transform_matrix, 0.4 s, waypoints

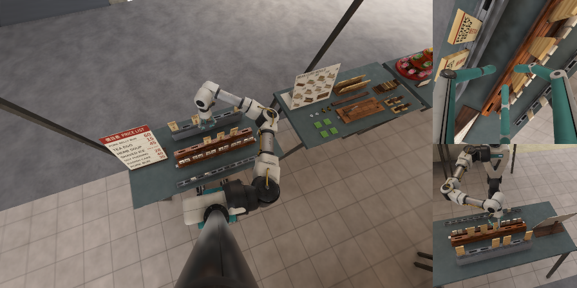R 527 -45 253, -1 0 -100, -99 -15 1, 40, tips 0 -26 200, 23 13 200, -23 14 200. Base. Camera 33 -18 1159, 35 -7 -93, -20 -98 0
matrix: 0.147 -0.989 -0.007 0.527 -0.989 -0.147 0.000 -0.045 -0.001 0.007 -1.000 0.253; gripper: 0.040; thumb: 0.000 -0.026 0.200; index: 0.023 0.013 0.200; middle: -0.023 0.014 0.200
base: 0.000 0.000 0.000

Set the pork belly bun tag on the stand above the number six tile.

matrix: 0.145 -0.989 -0.003 0.628 -0.989 -0.145 0.000 -0.060 0.000 0.003 -1.000 0.272; thumb: 0.000 -0.027 0.199
